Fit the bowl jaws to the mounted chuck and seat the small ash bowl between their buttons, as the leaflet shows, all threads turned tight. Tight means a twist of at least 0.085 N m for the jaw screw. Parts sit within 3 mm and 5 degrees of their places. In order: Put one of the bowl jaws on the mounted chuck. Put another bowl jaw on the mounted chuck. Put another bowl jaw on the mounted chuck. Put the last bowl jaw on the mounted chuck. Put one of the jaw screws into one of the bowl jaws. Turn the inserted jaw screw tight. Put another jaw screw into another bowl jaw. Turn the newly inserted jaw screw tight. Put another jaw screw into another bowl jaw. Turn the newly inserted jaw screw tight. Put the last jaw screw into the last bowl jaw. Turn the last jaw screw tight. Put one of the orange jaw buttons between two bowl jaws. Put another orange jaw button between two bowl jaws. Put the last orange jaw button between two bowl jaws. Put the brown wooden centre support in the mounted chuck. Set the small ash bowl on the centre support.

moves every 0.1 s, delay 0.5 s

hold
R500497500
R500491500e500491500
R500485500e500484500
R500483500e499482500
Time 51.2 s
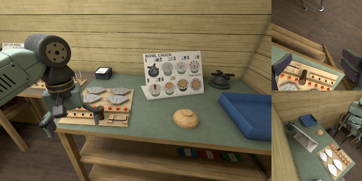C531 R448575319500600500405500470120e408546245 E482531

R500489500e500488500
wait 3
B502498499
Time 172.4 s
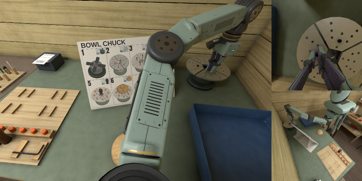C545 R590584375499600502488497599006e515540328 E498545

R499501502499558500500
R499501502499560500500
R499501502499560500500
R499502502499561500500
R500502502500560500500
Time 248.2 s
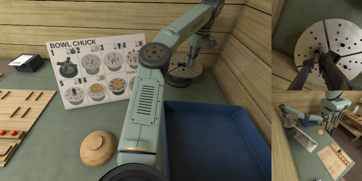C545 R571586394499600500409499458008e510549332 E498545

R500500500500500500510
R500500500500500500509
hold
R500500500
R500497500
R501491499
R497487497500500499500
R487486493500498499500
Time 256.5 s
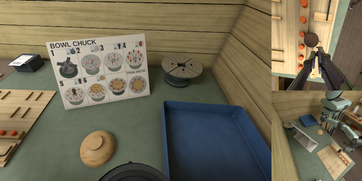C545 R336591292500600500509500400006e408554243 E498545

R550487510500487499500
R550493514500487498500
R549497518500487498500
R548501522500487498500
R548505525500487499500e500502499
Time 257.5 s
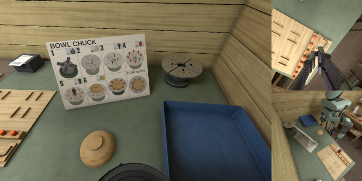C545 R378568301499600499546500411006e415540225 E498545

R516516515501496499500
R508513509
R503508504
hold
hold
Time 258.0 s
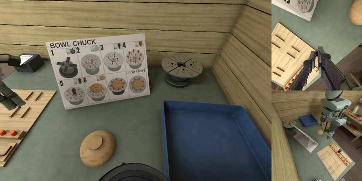C545 R399575315499600499561500421006e414540230 E498545

hold
B500497497
B499490487
B499480475
B498473466
B498470463
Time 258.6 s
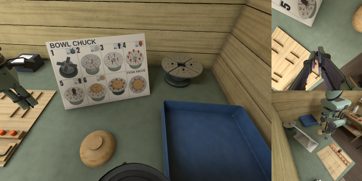C545 R402580319500600500563500422006e413542232 E498545

B498473466
B498481475
B499492488
hold
hold
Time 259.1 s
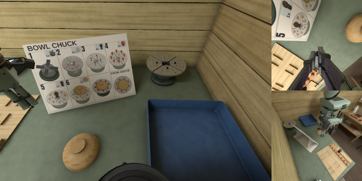C545 R402579319500600500563500422006e411542230 E498545

hold
hold
hold
hold
R510499503
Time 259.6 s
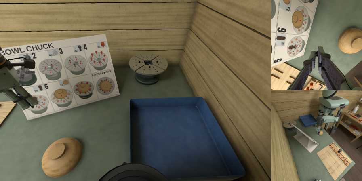C545 R402580319500600500563500422006e414542232 E498545

R521498507
R535497516
R545496524
R553496531e497499534
R555496534500499499500e497502542
R557496538e501499549
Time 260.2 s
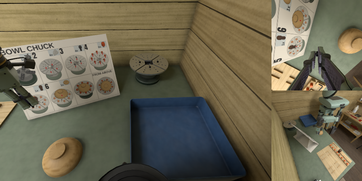C545 R404579319500600500563500422006e413542232 E498545

R556496539e504500552
R554496540e508500554
R552497540e514496553
R553497542
R551498542501499500500
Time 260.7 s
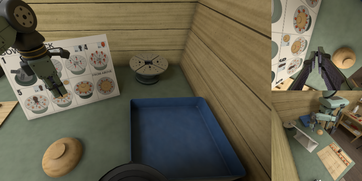C545 R428578332500600500563500423006e413539246 E498545

R550498544
R550498546
R549498546
R548499546
R547500547
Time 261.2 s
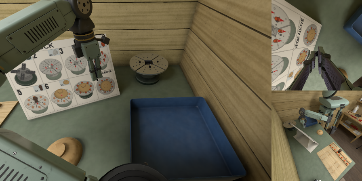C545 R457575354500600499564499423006e419537276 E498545

R546501549
R544502549501499500500
R543503548
R536504543
R528505536
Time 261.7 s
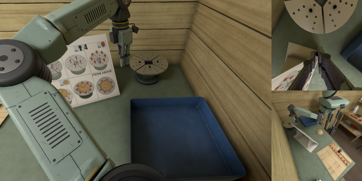C545 R485574379500600499564499424006e439534304 E498545

R518506525
R509507516
R502505509
R500502504
R500501502
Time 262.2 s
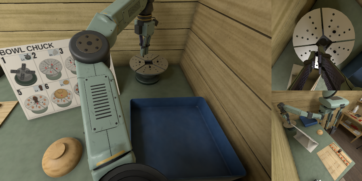C545 R508575403501600498565498424006e470539325 E498545

hold
hold
hold
hold
hold
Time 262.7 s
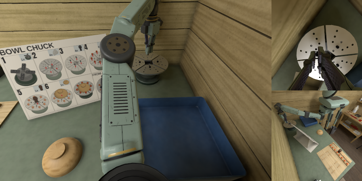C545 R514578411500600500565499424006e483542330 E498545

R500502500
R500504501500499501500
R500506501
R500506501
R499506501
R499505502
R500505501500499500500
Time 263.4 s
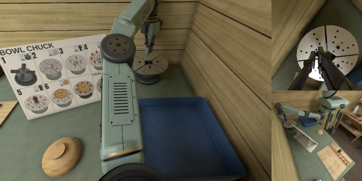C545 R514578412500600500565500424006e483542330 E498545

R500505500
R499506500
R500506500
R501506500
R500505500
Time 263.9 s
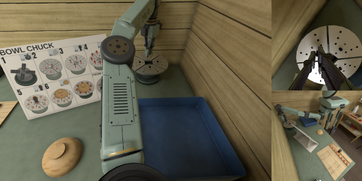C545 R513582412500600500566500425006e483544331 E498545

R500505500
hold
hold
R500502501500525500500
R501502501500550500500
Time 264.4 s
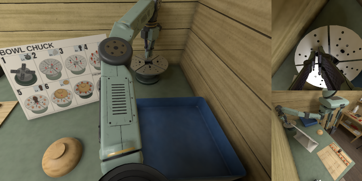C545 R514585412500600500566500425006e481545331 E498545

R501502501500559500500
R501502501500560500500
R501502500500561500500
R501503500500560500500
R501502500500559500500
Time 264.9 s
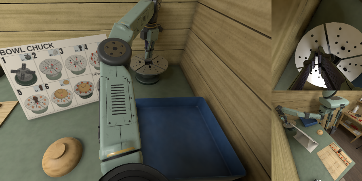C545 R514585412500600500547500412006e481546331 E498545

R501502500500560500500
R501502499500561500500
R501502499500556500500
R500502499499536500500
R500502500499513500510
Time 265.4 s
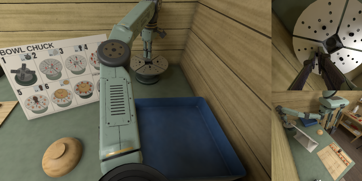C545 R514585412499600500442500418006e481547331 E498545

hold
R501502500500496500500
R501499500500475500500
R500498501500453500500
R498498501500444500500
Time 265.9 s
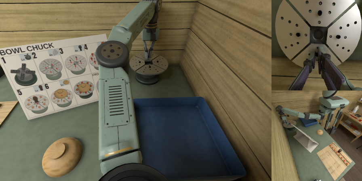C545 R514585412500600500400500492006e480548331 E498545

R497499501500441500500
R496499501500440500500
R497499500500440500500
R497500498501440500500
R497500497501440500500
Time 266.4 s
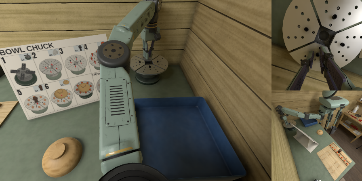C545 R514585412500600500414500449016e480547331 E498545

R499500497500440500500
R501500497500445500500
R501500498500465500500
R500500499500487500500
hold
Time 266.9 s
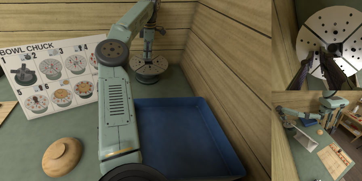C545 R512585412499600500508500400016e479546331 E498545

hold
R500500500500501499484
R500500501500505499500
R499500502500525500500
R499500503500546500500
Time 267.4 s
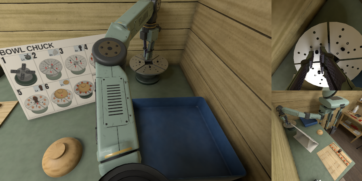C545 R513585411499600500567501425016e478545330 E498545

R499500503500556500500
R500500503500558500500
R500500503500559500500
R501500503501559500500
R502500503501560500500
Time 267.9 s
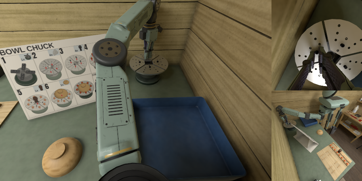C545 R512585411500600500545500411009e478545330 E498545

R502500503500560500500
R502500502500559500500
R503500502500556500500
R502500501500535500500
R501500501501513500510
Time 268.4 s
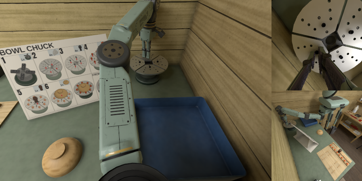C545 R512585413500600500441500419009e480547331 E498545

R500500501501502499507
R499499500500496500500
R499500499499475500500
R498500499500453500500
R497500498500442500500
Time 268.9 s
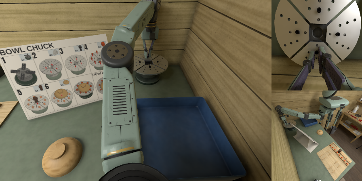C545 R514585413500600500400500492009e483548332 E498545

R497500498500440500500
R498500498500441500500
R499500497500441500500
R500500497500441500500
R500500497500442500500
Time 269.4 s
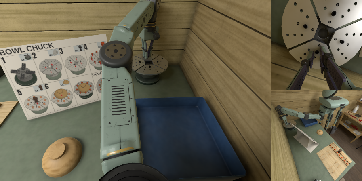C545 R513585413500600500414500448016e482548332 E498545

R501500497500442500500e496493497
R501500497500444500500
R500499498500465500500
R500500500500487499500
R500500500
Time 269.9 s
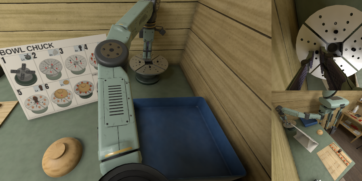C545 R512585412500600500508500400016e479547331 E498545

hold
hold
R500500500500501500484
R500500500500505500500
R500500501500525500500
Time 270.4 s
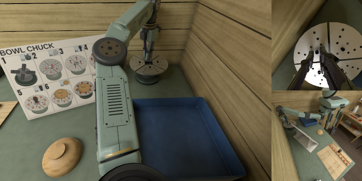C545 R512585411500600500567500425016e478545330 E498545

R499500503500546500500
R499500503500557500500
R500500503500559500500
R501500503500559500500
R501500503501560500500
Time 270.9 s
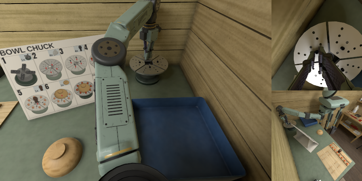C545 R512585411500600500561500421009e477545330 E498545

R502500503501559500500
R502500502500559500500
R503500502500560500500
R503500501500555500500
R502500501500535500500
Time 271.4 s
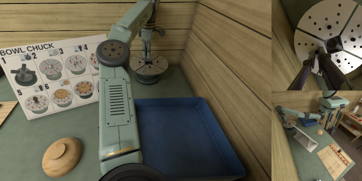C545 R512585412500600500461500408008e480547331 E498545

R501500500500514500510
R500500500500502500508
R500500500500495500500
R499501500500475500500
R497500499500453500500
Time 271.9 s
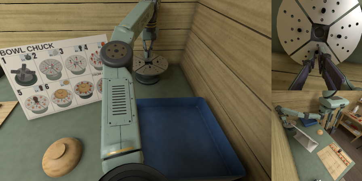C545 R514585413500600500401500488008e482548332 E498545

R496500498500442500500
R497500498500441500500
R499500498500441500500
R499500497500441500500
R499500497500440500500
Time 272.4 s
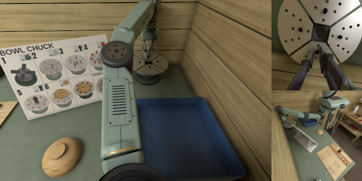C545 R513586413500600500405500468016e483548332 E498545

R500500497500441500500
R501500497500440500500
R501500497500444500500
R500499498500466500500
hold
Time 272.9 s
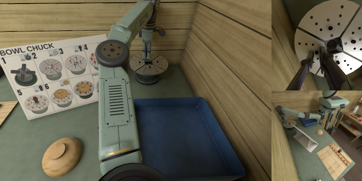C545 R512586412500600500486500401016e479547331 E498545

R500500500500498500500
hold
hold
R500500500500501500484
R500500501500505500500
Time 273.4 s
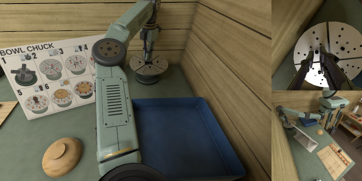C545 R512585411500600500566500425016e477545330 E498545

R500500502500525500500
R499500503500546500500
R499501503500556500500
R500501503500560500500
R501501503500559500500
R501501503500559500500
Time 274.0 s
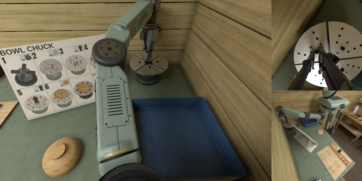C545 R512585411500600500560500420009e477545330 E498545

R502501503500560500500
R502500503500559500500
R503500502500559500500
R503500501500556499500
R502500501500535499500
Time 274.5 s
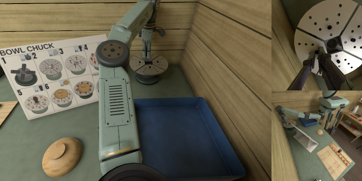C545 R512585412500600500461500408008e480547331 E498545

R501500501500514500510
R500500500501502500508
R500501500501495500500
R498501500500474500500
R498500499499453500500
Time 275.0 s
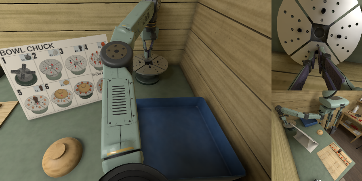C545 R514585413500600499401500488008e483548332 E498545

R498499499500442500500
R498499498500440500500
R497500497500440500500
R498501497500441500500
R499500497500440500500
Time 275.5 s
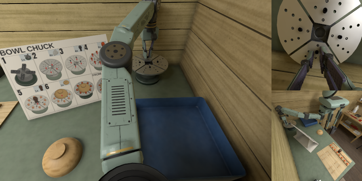C545 R513586413500600500405500468016e482548332 E498545

R500500497500440500500
R501500497500440500500
R501500497500445500500
R501500498500465500500
R500500500500488500500
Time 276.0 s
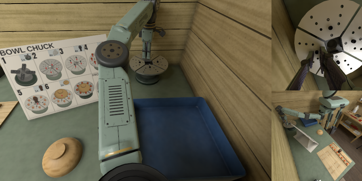C545 R512586412500600500486500401016e479547331 E498545

hold
hold
R500500499500500500484
R500500500500504500500
R499499501500525500500
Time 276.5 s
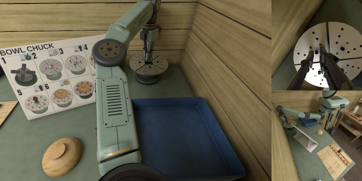C545 R513586411500600500566500425016e477546330 E498545

R499500502500547500500
R499500503500557500500
R500500503500558500500
R500500503500560500500
R501500503500559500500
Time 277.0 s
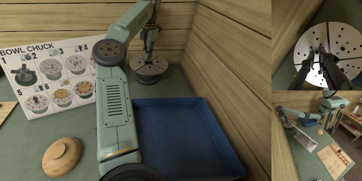C545 R513585411500600500561500421009e477546330 E498545

R502500503500558500500
R502500502500558500500
R503500502500559500500
R503500501500555499500
R502500501500536499500
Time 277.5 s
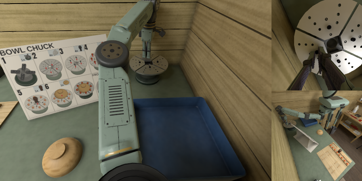C545 R512585412500600500460500408008e479547331 E498545

R501500500500512500510
R500500500500502500508
R500500500500496500500
R498500500500475500500
R497500499500453500500
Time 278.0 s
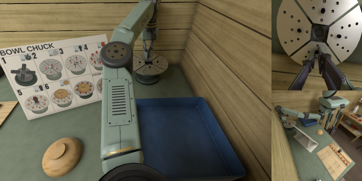C545 R514585413500600499401500488008e482548332 E498545

R497500499500442500500
R498500498500442500500
R499500497500441500500
R498500497500441500500
R499500497500441500500
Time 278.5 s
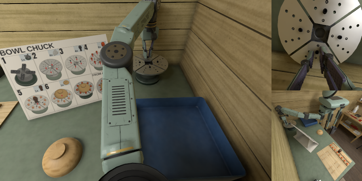C545 R513585413500600499406500467016e482548332 E498545

R500500497499441500500e498494497
R501500497499441500500
R501499498500445500500
R501500498500466500500
R500501499500488500500
